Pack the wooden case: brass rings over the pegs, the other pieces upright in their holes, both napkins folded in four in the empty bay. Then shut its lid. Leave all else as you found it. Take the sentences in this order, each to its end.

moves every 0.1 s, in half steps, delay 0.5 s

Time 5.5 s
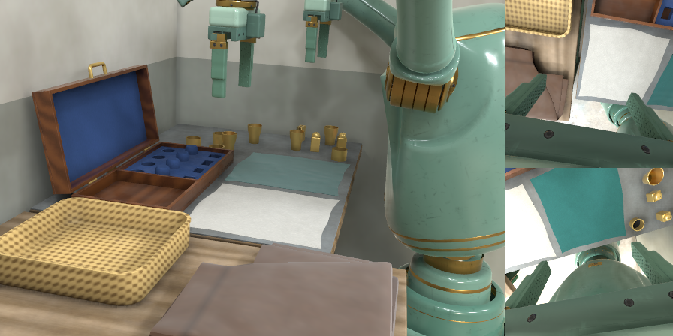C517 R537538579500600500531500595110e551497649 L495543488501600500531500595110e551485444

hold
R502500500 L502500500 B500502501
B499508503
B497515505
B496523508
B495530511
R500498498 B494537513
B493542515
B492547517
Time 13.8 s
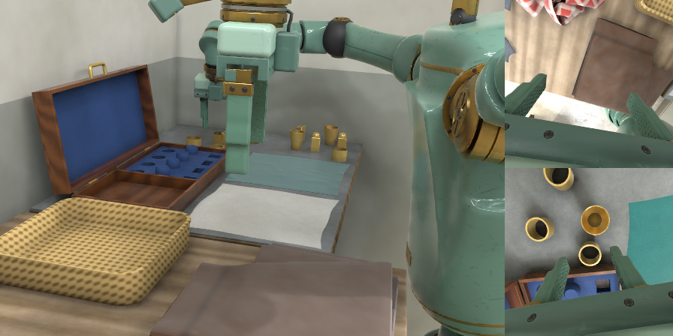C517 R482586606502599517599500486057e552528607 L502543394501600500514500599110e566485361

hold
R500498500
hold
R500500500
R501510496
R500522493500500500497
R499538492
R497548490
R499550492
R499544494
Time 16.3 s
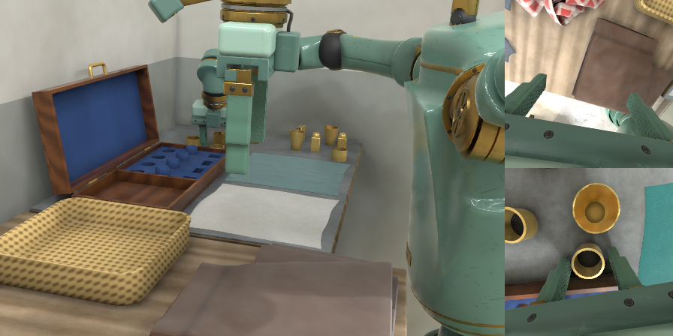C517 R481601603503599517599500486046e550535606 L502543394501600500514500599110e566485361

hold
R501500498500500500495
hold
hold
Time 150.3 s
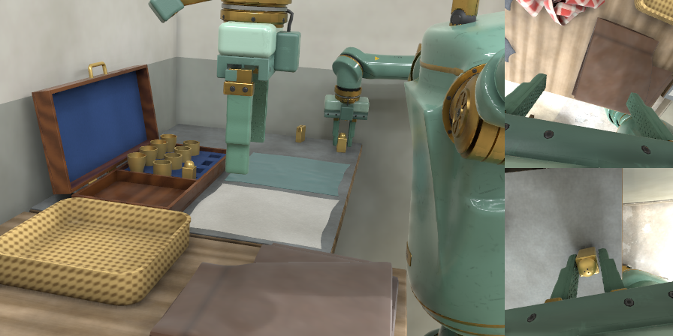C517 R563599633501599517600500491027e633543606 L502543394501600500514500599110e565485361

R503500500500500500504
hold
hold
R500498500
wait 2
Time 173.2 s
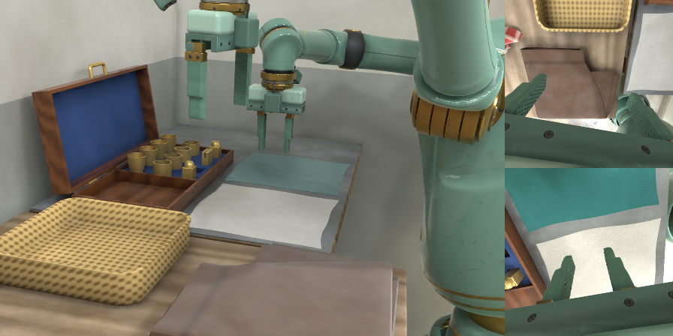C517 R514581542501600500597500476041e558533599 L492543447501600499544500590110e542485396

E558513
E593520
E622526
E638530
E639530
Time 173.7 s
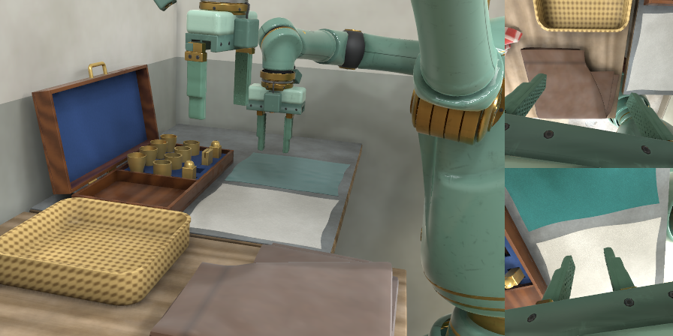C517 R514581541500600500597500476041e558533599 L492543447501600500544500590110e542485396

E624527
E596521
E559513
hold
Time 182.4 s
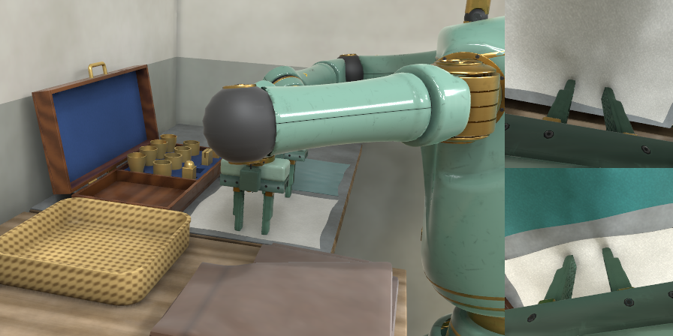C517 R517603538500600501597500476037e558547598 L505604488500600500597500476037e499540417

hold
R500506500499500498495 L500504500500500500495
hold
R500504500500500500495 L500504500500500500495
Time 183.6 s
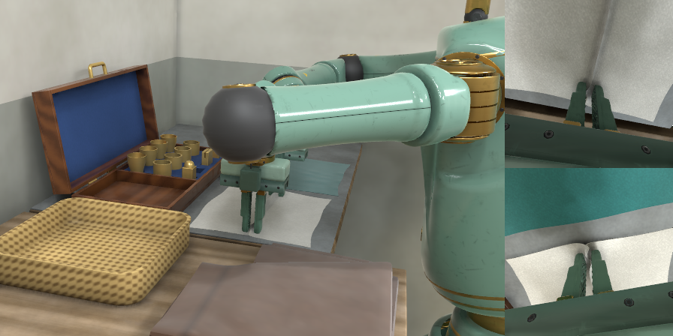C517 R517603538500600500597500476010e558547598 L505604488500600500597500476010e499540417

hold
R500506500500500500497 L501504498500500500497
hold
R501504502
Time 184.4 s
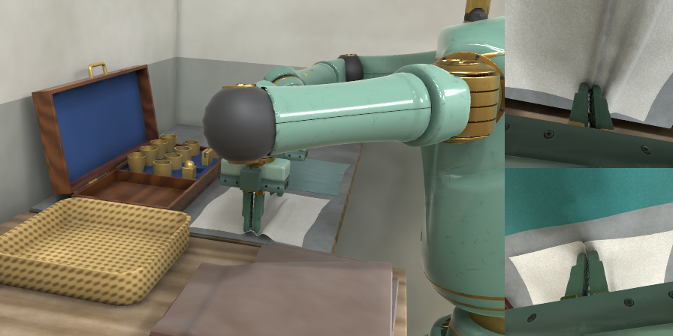C517 R517603538500600500597500476004e558547598 L505604488500600500597500476003e499540417

hold
hold
hold
hold
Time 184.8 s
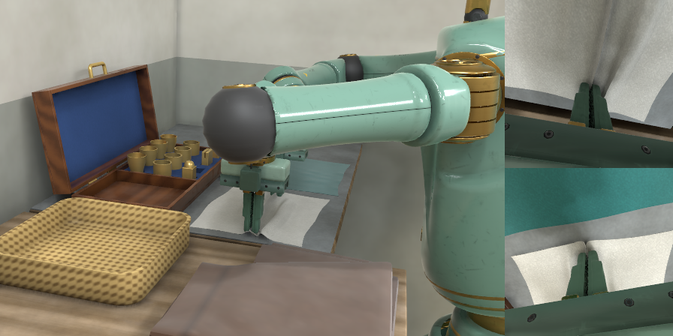C517 R517603538499600500597501476002e558548598 L505604489500600500597501476002e499540417

hold
R501500502 L501498498
R501496502 L501494498
R500488500 L499486498
R502480499 L499480498
R502472501 L502474499
R501468502499500498500 L502468499
R502464501 L504462499498500499500
R506460498 L506460498
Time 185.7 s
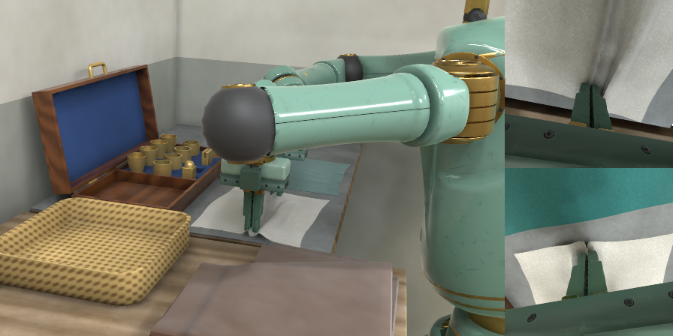C517 R517602538500600500597500476002e558547598 L505603488500600501597500476002e499539417

R510458499 L510458497
R512458499 L513458496
R514458498 L515458496500500500500
R516460498 L515460496
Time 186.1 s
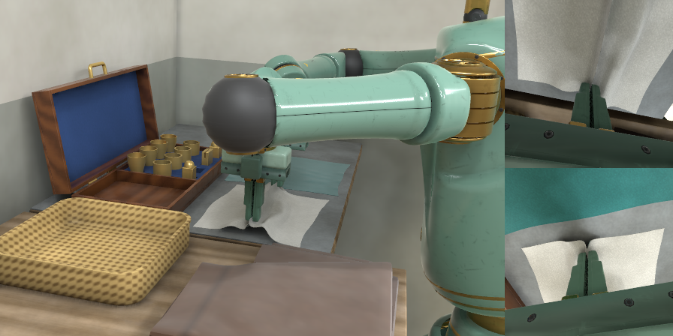C517 R517596538500600499597500476002e558543598 L506596488500600500597500476002e499535417

R515460496 L515460496
R517460495 L515460496
R518460497 L515460496
R516462498e500482500 L515462496
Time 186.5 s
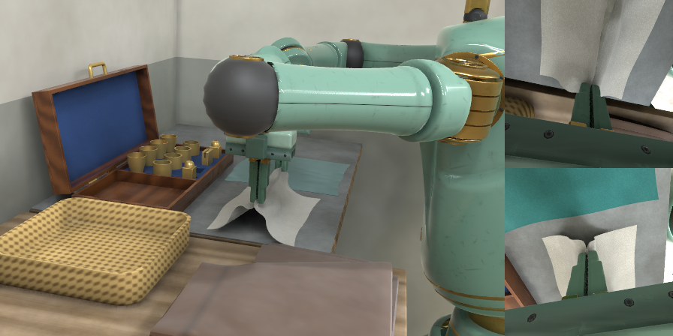C517 R519587537500600499597500476002e558537599 L508588488500600500597500476002e500530416

R514464498e499484498 L515464496
R512470497 L513470496
R510476497 L510476497
R508484500 L508484498
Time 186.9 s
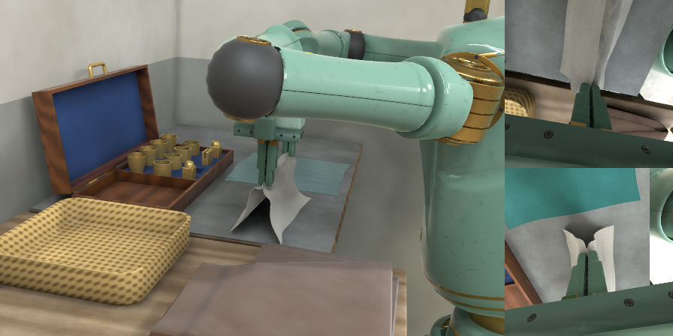C517 R523579536500600500597500476002e558532600 L511580487500600500597500476002e500525416

R504490501 L504490499
hold
hold
hold
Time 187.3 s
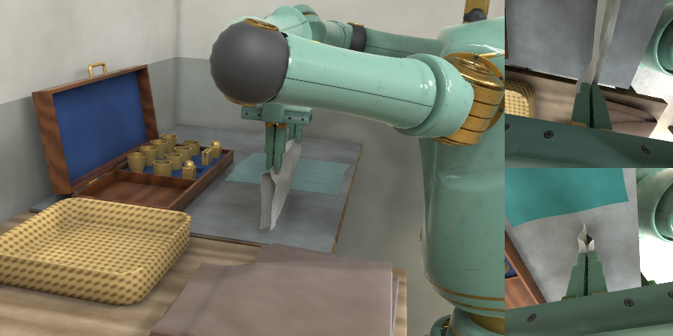C517 R525573536500600499597500476002e558529600 L514573486500600500597500476002e501521415

hold
hold
hold
hold
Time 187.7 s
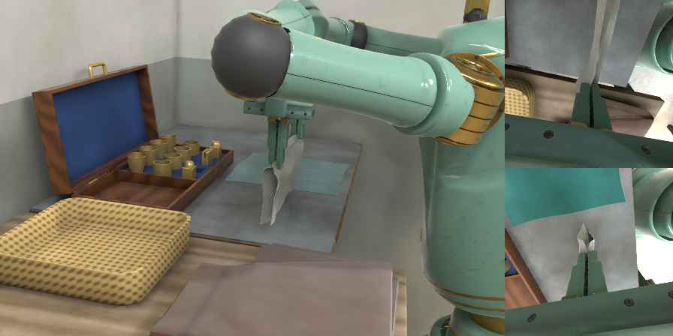C517 R525572536500600499597499476002e558528600 L514572486500600500597500476002e501520415

hold
hold
hold
hold
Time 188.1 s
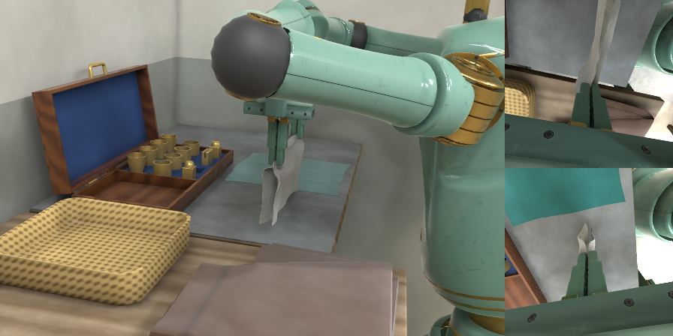C517 R525572536500600499597499476002e558528600 L514572486500600500597500476002e501520415

hold
hold
hold
R501502502 L498502501
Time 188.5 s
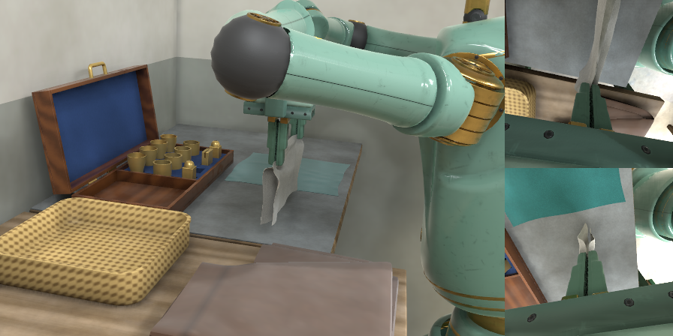C517 R525572536500600499597499476002e558528600 L514572486500600500597500476002e501520415

R497506503501500498500 L496506501499500498500
R495510504501500496500 L495510504499500496500
R493512506498500494500 L493512504498500494500
R490516509498500494500 L490516507498502494500
R486520510498502494500 L488520508498500494500
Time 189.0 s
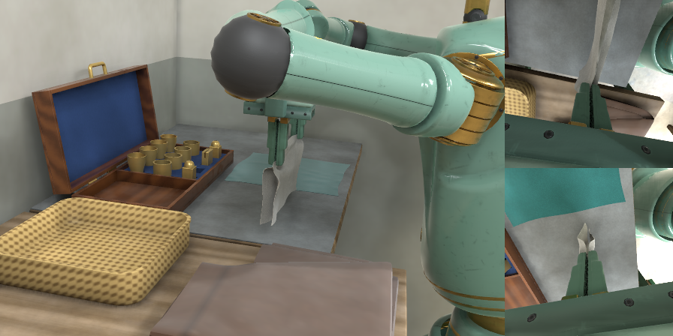C517 R525572536500600499597500476002e559529600 L514572486500600500597500476002e501520416

R484522509500500494500 L482522509498500494500
R480522510500500494500 L478522510498500494500
R476522511498500494500 L476522509498500494500
R474522512499500496500 L476522509498500494500
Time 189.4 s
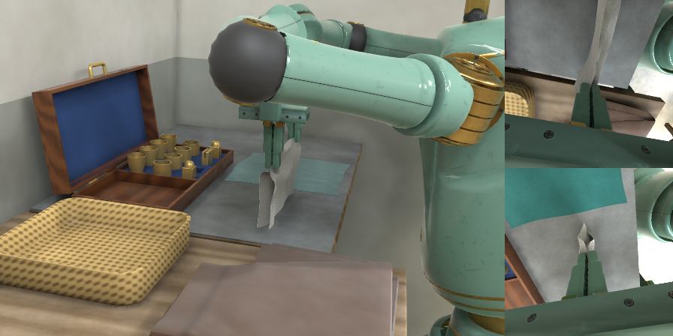C517 R524575537504600499597496476002e558530600 L512575488504600499597496475002e500522417

R476522511499500496500 L476522509499500496500
R476520509499500496500 L474522510499500496500
R476520509499500496500 L474520510499500496500
R474520510501500496500 L473520508499500496500
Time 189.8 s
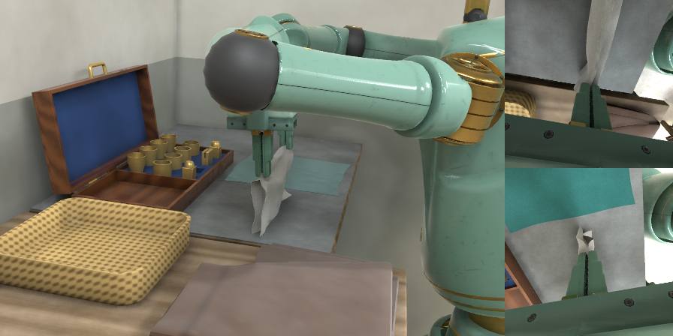C517 R519579539509600498597491476002e557532598 L508580490509600498597491476002e499526419

R474522510499500496500 L473522508
R473522508499500496500 L473522508499500498500
R474522510 L473520508499500496500
R475520507501500498500 L474520505499500496500
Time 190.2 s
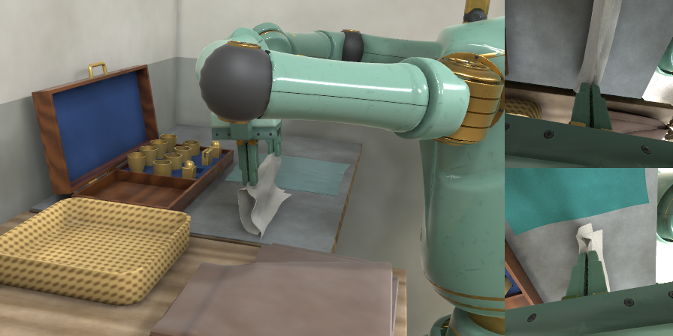C517 R514584541512599497596487476002e556534596 L502584492512599497596487476002e497529422

R475520507499500496500 L474520505499500496500
R473520508499500496500 L473522506499500496500
R473522508499500496500 L473522506497500497500
R473520508 L473522506497500497500
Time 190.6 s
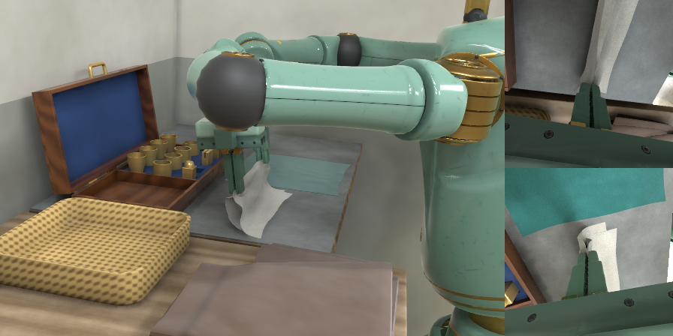C517 R508589543515599496596484476002e554536593 L497589494515599496596484476002e496532424

R475520507501500496500 L474520505499500496500
R475520507501500496500 L474520505499500496500
R473520508499500496500 L474520505499500496500
R473520508499500496500 L474520505499500496500
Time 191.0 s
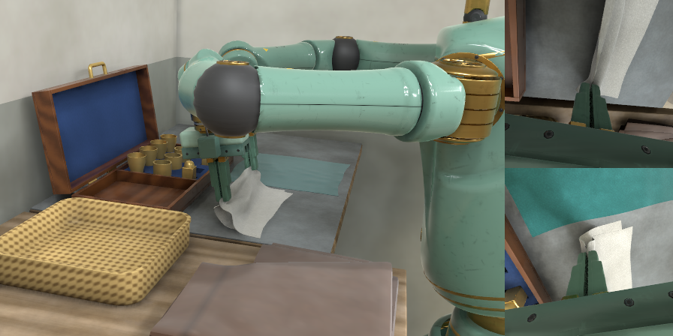C517 R502593544519598495595481476002e552537588 L491594495519598495595481476002e495535427

R477520507500500494500 L476518505499500496500
R481516505 L480516504499500496500
R485510506501500498500 L486512502
R491506505 L490508501498500499500
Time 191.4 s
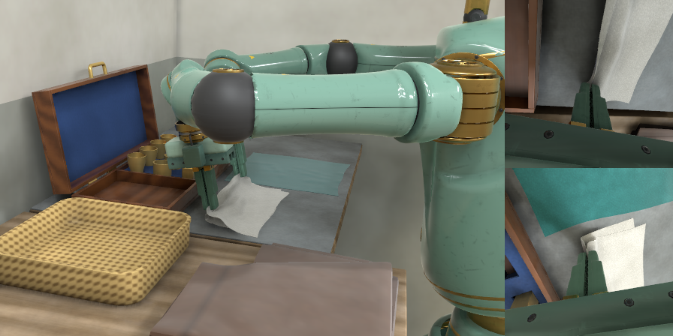C517 R497598546522597494594477476002e549539581 L485598497522597495594477476002e494538431

R496504501
hold
hold
hold
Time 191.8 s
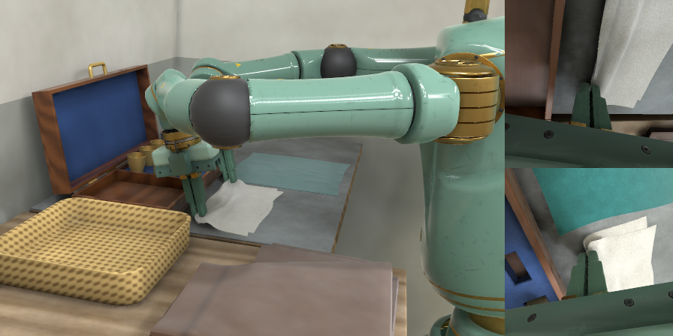C517 R492601547525597494593474476002e547541572 L481602498525597494594474476002e494540434

R499498502500500500510 L498498499500502500510
R497496503500500500514 L496496499500502500514
R496494499 L494494502500500500500
R496492499 L494492502
hold
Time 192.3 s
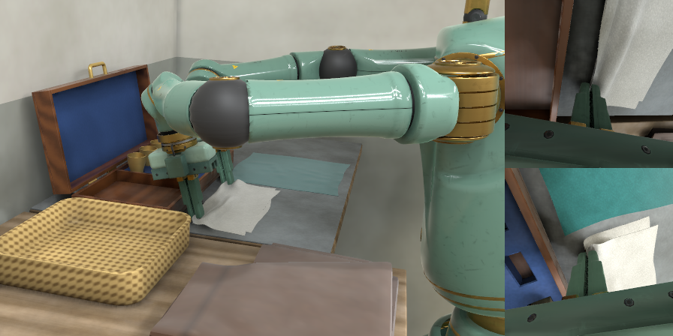C517 R492602547525597494593474476002e547541570 L480602498525597494594474477002e494540435

hold
hold
R502480499 L500482500
R502460499500498500503 L501464502500500500503
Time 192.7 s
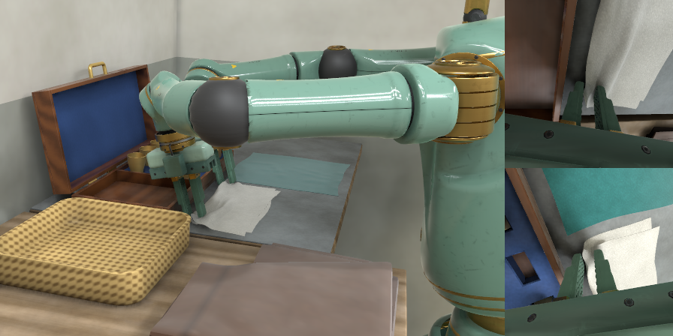C517 R491601547525596494593474476016e547541568 L479602498525597493594474476016e494540436

R508442506 L506450507501496502500
R515440515501498502500 L509446510499490502500
R520454527499500504500 L512460511499480502500
R526476534499500504504 L512476513497470503504
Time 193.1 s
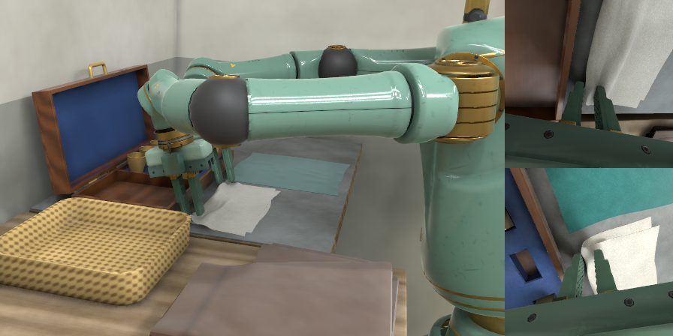C517 R490601547526596494593474476016e546540568 L479601498525597493594474476016e494539436

R530488539501500504500e525500574 L514488513497466505500
R532490541501500504500 L516490514497466505500
R535492542502500506500 L518492513497466505500
R535494542502500506504 L517492516497464505504
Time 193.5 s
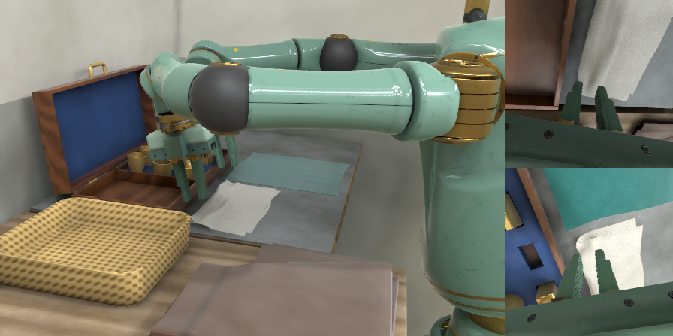C517 R492589549524597494594475477019e548533577 L480591500524597494595475481019e493533436

R535494544501500504500 L519492515495464505500
R533492545501500504500 L519494515495464505500
R533492545501500504500 L519492515497466505500
R535492544501500504503 L519494515497466505504
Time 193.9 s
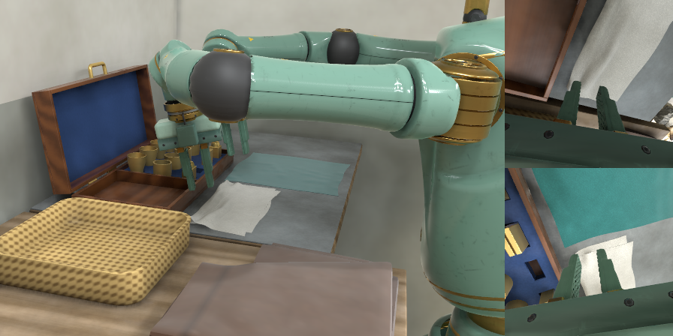C517 R498587558520598495595479477023e554533592 L483589502522598498597478505023e494531435

R535494542501500504500 L518492513497466505500
R533494543502500506500 L519492515497466505500
R533492543502500506500 L519492515497466505500
R533492543501500504504 L519492515497466505505
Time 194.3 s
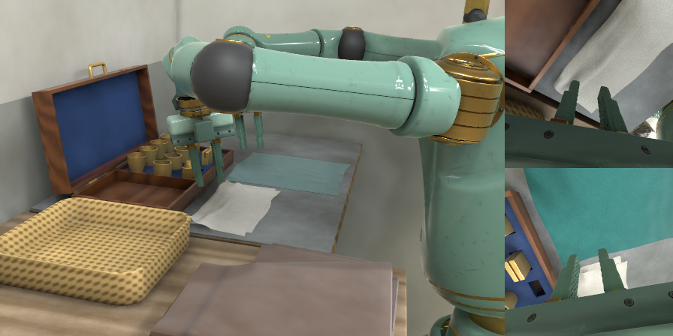C517 R505586567516599496596483477027e561532604 L486588506518598500594483531027e494528436

R533492543501500504500 L521494515497466505500
R535492544502500506500 L518494513497464505500
R535492544502500506500 L518492513497464505500
R533492543501500504504 L519492515497466505504
